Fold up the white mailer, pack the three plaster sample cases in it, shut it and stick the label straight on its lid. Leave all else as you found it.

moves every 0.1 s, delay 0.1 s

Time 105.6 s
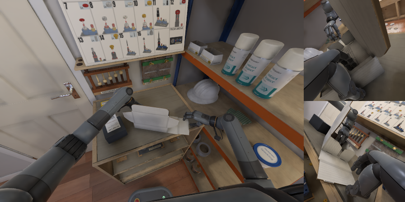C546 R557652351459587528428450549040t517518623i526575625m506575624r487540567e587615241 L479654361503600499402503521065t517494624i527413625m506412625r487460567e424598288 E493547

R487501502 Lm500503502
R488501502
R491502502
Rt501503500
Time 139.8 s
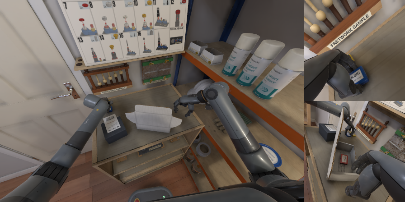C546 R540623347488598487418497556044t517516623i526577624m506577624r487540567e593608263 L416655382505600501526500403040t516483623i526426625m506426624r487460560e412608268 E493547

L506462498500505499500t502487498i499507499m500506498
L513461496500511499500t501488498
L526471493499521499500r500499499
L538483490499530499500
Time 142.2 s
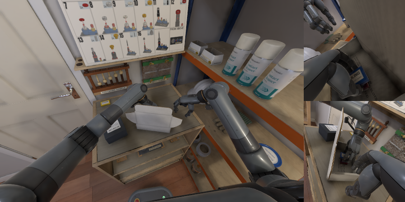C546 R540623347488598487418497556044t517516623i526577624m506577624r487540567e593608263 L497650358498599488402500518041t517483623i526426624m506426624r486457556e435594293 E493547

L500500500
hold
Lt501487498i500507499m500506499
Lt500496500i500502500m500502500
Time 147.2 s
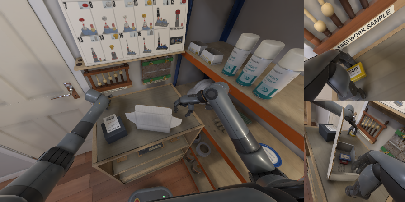C546 R540623347488598487418497556044t517516623i526577624m506577624r487540567e593608263 L409655392504600502540500408071t517495623i528409625m506405624r487460567e415603278 E493547

Lt500487500i499511500m500512500
Lt500496500i499511500m500512501
Lt500498500i500505500m500511500
Lt500503500i500501500m500501500
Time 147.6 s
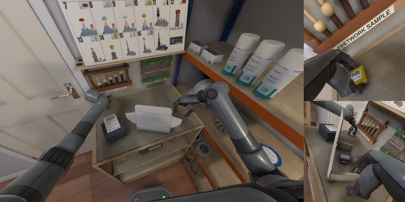C546 R540623347488598487418497556044t517516623i526577624m506577624r487540567e593608263 L409655392504600502540500408045t517482624i526422625m506418624r487460567e415603278 E493547

Lt501488498i500504499m500502499r500500499
Lt502475495i499511498m500507498r500500497
Lt503467491i499515497m500513497
Lt503471492i499516497r500500497
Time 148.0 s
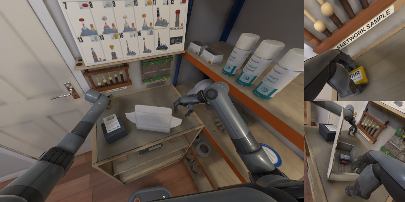C546 R540623347488598487418497556044t517516623i526577624m506577624r487540567e593608263 L409655392504600502540500408042t517481623i526424625m506421624r487460566e415603278 E493547

Lt503471492i499518497m500515497r500500497
Lt503473493i499517497m500514497r500500497
Lt503476494i499515497m500513498r500500497
Lt502478495i499513497m500511498r500500497
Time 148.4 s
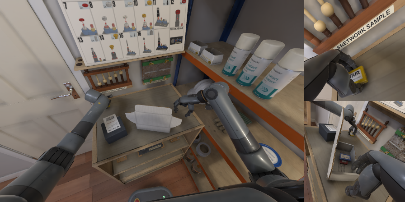C546 R540623347488598487418497556044t517516623i526577624m506577624r487540567e593608263 L409655392504600502540500408041t516480623i526425625m506421624r487460562e415603278 E493547

Lt502481496i499511498m500509499
Lt502483496i499510498m500508498r500499498
L500499499t502485497m500507499r500499498
L501488496i499509498
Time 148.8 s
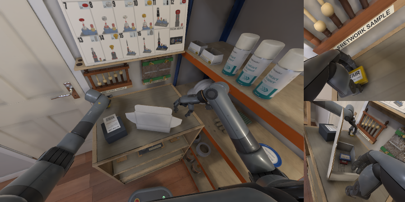C546 R540623347488598487418497556044t517516623i526577624m506577624r487540567e593608263 L409655392504600502540500408041t516481623i526425625m506421624r487459558e415603278 E493547

L504474494t502483497r500499499e489500494
L508465491500503499500t502482496i499510498m500508498
L514464489499507499500t502481496i499511498r500499499
L525471488499517499500m500509498
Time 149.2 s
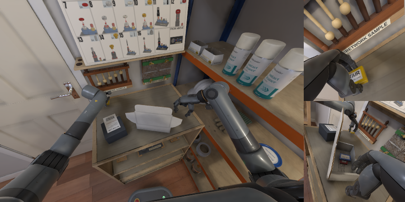C546 R540623347488598487418497556044t517516623i526577624m506577624r487540567e593608263 L412643389505600502537500407041t517481623i526425625m506421624r487458557e411603275 E493547

L535481486499527499500t502480496i499512498
L539487486499531499500
L540490486499532498500
L541492486499533498500
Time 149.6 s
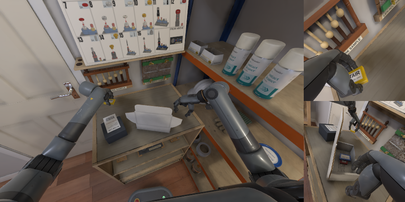C546 R540623347488598487418497556044t517516623i526577624m506577624r487540567e593608263 L427635382506600498499499400041t517481623i526425625m506421624r486457556e407603272 E493547

L541491486499533498500
L542491487499533498500
L542492487499533498500
L543494486499533498500
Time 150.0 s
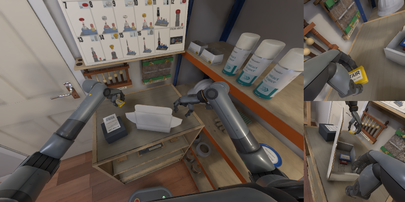C546 R540623347488598487418497556044t517516623i526577624m506577624r487540567e593608263 L445632376506600494451498413041t517481623i526425625m506421624r486457556e405600274 E493547

L545495485499533498500
L547497485499533499500
L548498485499532499500
L549500484499532498500
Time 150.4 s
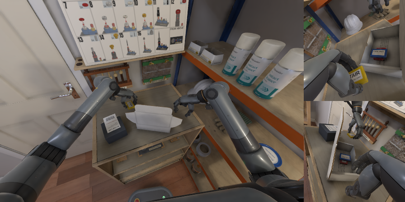C546 R540623347488598487418497556044t517516623i526577624m506577624r487540567e593608263 L465630369503599490415497447041t517481623i526425625m506421624r486457556e409597281 E493547

L550501483499532498500
L549501483499532498500
L547503484499531499500
L540513486499526499500
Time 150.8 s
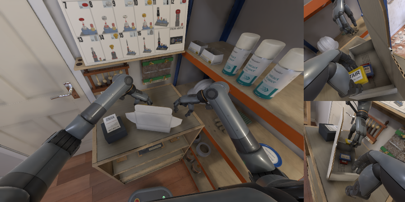C546 R540623347488598487418497556044t517516623i526577624m506577624r487540567e593608263 L487631361500599488400499494041t517481623i526425625m506421624r486457556e420593290 E493547

L529524489499519499500
L515529494500510499500
L504527498
L499522499
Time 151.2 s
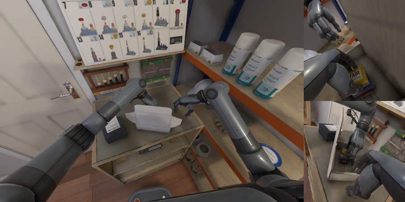C546 R540623347488598487418497556044t517516623i526577624m506577624r487540567e593608263 L497641357498599487402500518041t517481623i526425625m506421624r486457556e431591295 E493547

L499516500
L500509500
hold
hold
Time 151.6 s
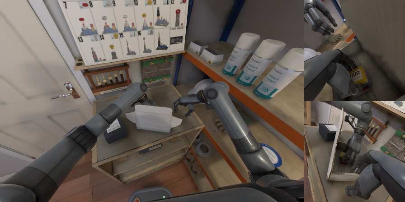C546 R540623347488598487418497556044t517516623i526577624m506577624r487540567e593608263 L497647357498599488402500518041t517481623i526425625m506421624r486457556e433593294 E493547

hold
hold
hold
R500498498500502500500 L499499500t501490498i500506499m500505499
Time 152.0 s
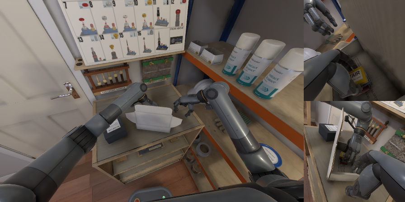C546 R540623347488598487418497556044t517516623i526577624m506577624r487540567e593608263 L497647357498599488402500518041t517481623i526425625m506421624r486457556e433593294 E493547

R501496496499504499500 Lt500501500i500501500m500501500
R501495495498505498500 L500499500i500499500m500499500
R501495494497506498500 L500496500t500501500i500498500m500498500
R501494493497507498500 L500486500t500501500i500497500m500497500
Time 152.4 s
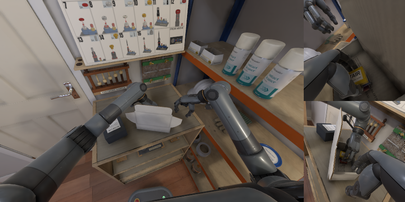C546 R540621346489598485421500562044t517516623i526577624m506577624r487540567e594608262 L497647358498599488402500518045t516483624i526424625m506421624r486457556e433593294 E493547

R502493492497508498500 L500474500t500502500i500497500m500497500
R502492492496508497500 L500463499t500507500i501494500m500494500r500501504
R501491491496509497500 L497456500499498500500m500497500r500501505
R501492491496510497500 L487455500498493500500m500499500r500500506
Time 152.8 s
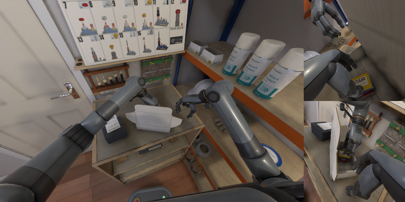C546 R541618342490598481430506571044t517516623i526577624m506577624r487540567e595608261 L497634358498599488401500517054t516487624i527419625m506416624r487458558e430591295 E493547

R501493492496510498500 L476457500497487500500m500501500r500501506
R500493492496510498500 L465460499497482500500r500501505
R499493493497511498500 L458463499496477500500
R499495494497511498500 L458467497496474500500
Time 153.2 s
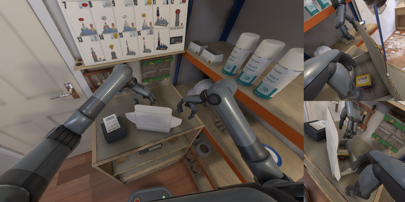C546 R541615338490597478442513581044t517516623i526577624m506577624r487540567e595607260 L485615357501599484400501494058t516490623i527417625m506416624r487459565e420590293 E493547

R500496494497511499500 L462470495496472499500r500500501
R500496495498510499500 L472479493497470499500
R499497495498511499500 L482488490498470500500
R499497495498511499500 L490495487498470500500
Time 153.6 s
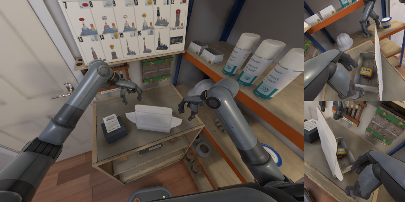C546 R541613336488596476457516589044t517516623i526577624m506577624r487540567e596608258 L471604355510598482412501452058t516490623i527417625m506416624r487459566e407593283 E493547

R499497496498510499500 L495499486499469500500
R499497496498509499500 L497502486500469501500
R499497497499509500500 L498502485500470501500
R499498497499508500500 L498502485499470500500
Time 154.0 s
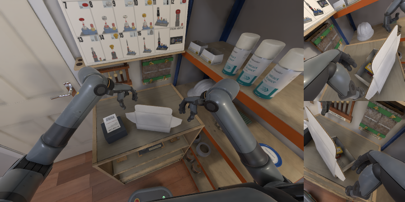C546 R540611334485596475471519594044t517516623i526577624m506577624r487540567e595608258 L468603349517598488444500417058t516490623i527417625m506416624r487459566e401599272 E493547

R499498497498507499500 L498502486499471500500
R500498498499506499500 L498502488500476500500
R500499498499504500500e496503500 L498501492500482500500
R500500499499502500500 L499501496500490500500
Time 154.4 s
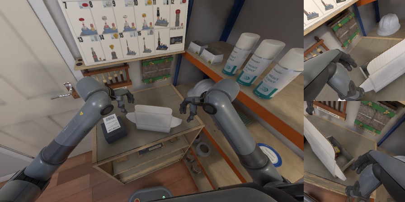C546 R540610333483595476481521596044t517516623i526577624m506577624r487540567e594609258 L467604344521598496480500402058t516490623i527417625m506416624r487459566e401604264 E493547

hold
hold
L500500500
hold
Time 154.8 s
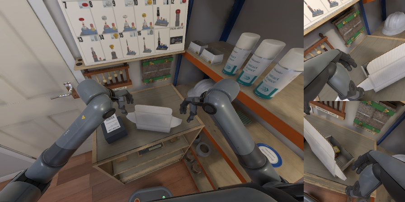C546 R540610333483595475482522596044t517516623i526577624m506577624r487540567e593609258 L467604343521598497486500401058t516490623i527417625m506416624r487459566e402605262 E493547

hold
R500499499
hold
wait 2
R492508502502505500500t500505500i500496500m500495500 L501513500499500500500t500495500i500505500m500505500
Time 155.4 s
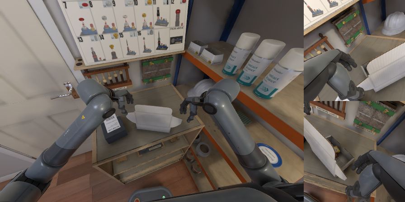C546 R540610333483595475482522596044t517516623i526577624m506577624r487540567e594609258 L467604343521598497486500401058t516490623i527417625m506416624r487459566e402605263 E493547

R484516504503509500500 L501527500
R480519504504510500500i500496500m500495500 L500531500499500500500t500495500i500505500m500505500
R481518504504509501500t500504500i500496500m500495500 L500528500t500496500i500505500m500505500
R488511502502506501500i500496500m500495500 L500517500t500496500i500505500m500505500
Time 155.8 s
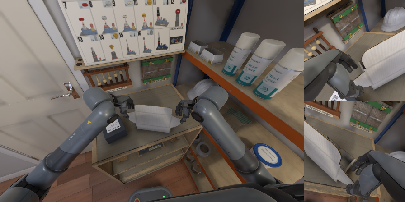C546 R533617335480596482494517598035t517521623i526573624m506572625r487540567e592611256 L467615343521598495486498401048t516486623i526422625m506421624r487459566e402607259 E493547

Rt500503500i500496500m500495500 L501506499t500496500i500505500m500505500
Rt500504500i500496500m500495500 Lt500496500i500505500m500505500
Rt500504500i500496500m500495500 Lt500496500i500505500m500505500
R500500500t500504500i500496500m500495500 Lt500496500i500505500m500505500
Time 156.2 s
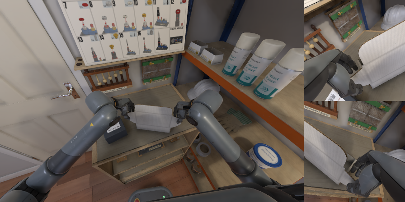C546 R531619335479596483498516599026t517525623i525568624m506565625r487540567e590612255 L467618343521598495486498401037t516481624i526428625m506427624r487459566e402608256 E493547

Rt500504500i500496500m500495500 Lt500496500i500505500m500505500
Rt500504500i500496500m500495500 Lt500496500i500505500m500505500
Rt500504500i500496500m500495500 Lt500496500i500505500m500505500
Rt500504500i500496500m500495500 Lt500496500i500505500m500505500
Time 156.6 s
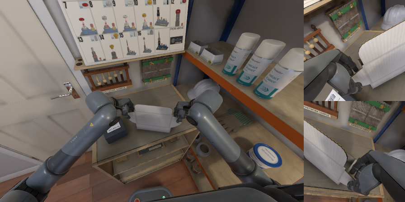C546 R531619335479596483497516599016t517529624i525563624m506559625r487540567e591612255 L467618343521598495486498401026t517477624i525434625m506434624r487459566e402608256 E493547

Rt500505500i500496500m500495500 Lt500495500i500505500m500505500
Rt500505500i500496500m500495500 Lt500495500i499505500m500505500
Rt500499500i500496500m500496500 Lt500495500i499505500m500505500
Rt500498500i500496500m500497500 Lt500495500i499506500m500505500
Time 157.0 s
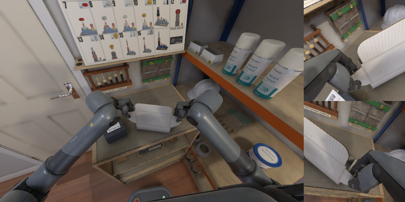C546 R531619335479596483497516599006t517533624i524558624m506553625r487540567e591612255 L467617343521598495486498401015t517471624i525440625m506440625r487459566e402608257 E493547

Ri500495500 Lt500495500i499506500m500505500
Ri500495500 Lt500495500i499506500m500505500
R500500501500499500500t500506499i500499499m500498499 L500500501500502500500t500495500m500505500
R500500505500494500500t501516495i500495497m500494496r500501498 L501500505500511500500t500495500i500501499m500504500
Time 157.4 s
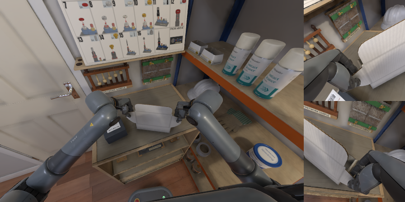C546 R531619335479596483497516599005t517531624i524553625m506551625r487540567e591612255 L467617343521598495485498401003t517465624i524446625m506446625r487459566e402608256 E493547

R500499509501488500500t503527490i499491495m500488493r500500497 L501500510500520500500t500499500i500503499m500501500
R499499515502482500500t504530486i499486493m500485491r500500497 L502500513500523500500t501488496i499508497m500505497r500500499
R498500518503477501500t504528487r500500497 L503500515500524499500t503477490i499515494m500510494r500500497
R498499520504474502500r500500497 L504500515500524499500t504469485i498519492m500513492
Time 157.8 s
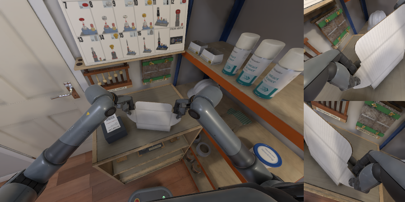C546 R531619340483597481476515596000t517537622i524552623m506549623r487540564e592610259 L468617347518598490457498410000t517464624i524447625m506450624r487459566e400604261 E493547

R497499521505472503500r500500497 L505500514500523499500m500511493r500500497
R495499522505471504500m500487493r500500497 L505500514500523499500t504469485i498520491m500511493r500500497
R495499523505471504500 L506500514500523499500
R494499523504471504500r500501497 L507500514500523499500i498518492r500500497
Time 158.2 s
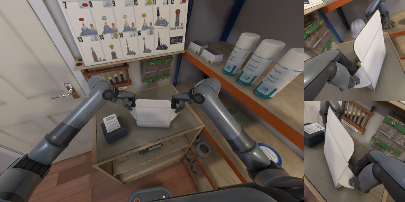C546 R530619349487597481438507578000t517537623i524552623m506548624r487540560e594606268 L470618354514598483428499430000t516463623i524449625m506451623r487459562e400598271 E493547

R492499522503471504500 L507500514500523499500
R491499520502470503500 L508500513500523500500r500500497
R491499518502469502500m500488492r500501499 L509500512500524500500
R490499517501469502500 L509500511500525499500
